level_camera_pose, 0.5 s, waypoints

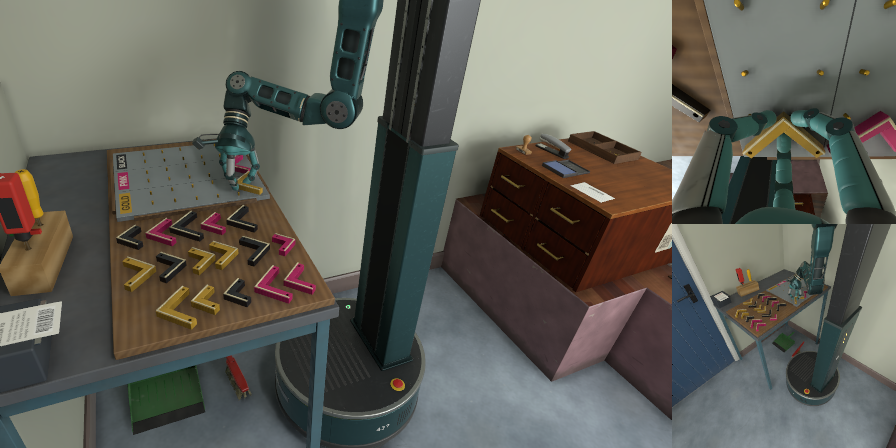R -226 580 1065, 0 100 0, 12 0 99, 22, tips 0 -20 152, 16 9 153, -17 10 153. Base. Camera 1487, 4 55 84, 100 -6 0
R444645516500600500512500599022t500500500i500500500m500500500 B500500500

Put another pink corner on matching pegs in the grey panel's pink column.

R444641516500600500512500599031t500497500i504502500m496502500
